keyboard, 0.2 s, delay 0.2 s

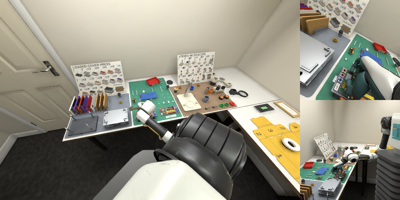R -82 682 453, -20 98 -6, -22 2 97, 11, tips 18 28 107, 18 66 108, 6 43 74, -10 40 66, -21 39 60. Base. Head -47 49. Camera 1505, 0 76 65, 100 -1 0

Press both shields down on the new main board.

> d1 s5 i1 l1 x11 thumb 0 2 -1 index 1 -3 0
